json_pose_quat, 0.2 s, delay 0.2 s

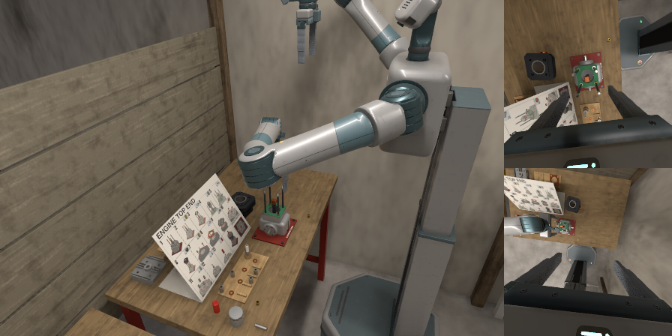R 438 -62 705, 0 0 -100, 0 -100 0, 128. L 498 188 247, 1 -1 -100, -100 -2 -1, 98. Base. Camera 63 1199 977, 39 -77 -50, -90 -42 -6
{"right": {"position": [0.438, -0.062, 0.705], "rotation": [0.000, -1.000, 0.000, 0.001], "gripper": 0.128}, "left": {"position": [0.498, 0.188, 0.247], "rotation": [0.001, -0.713, 0.701, -0.006], "gripper": 0.098}, "base": [0.000, 0.000, 0.000]}

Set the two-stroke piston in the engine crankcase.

{"right": {"position": [0.438, -0.061, 0.705], "rotation": [0.000, -1.000, 0.000, 0.000]}, "left": {"position": [0.485, 0.302, 0.229], "rotation": [0.000, -0.627, 0.779, -0.004], "gripper": 0.066}}
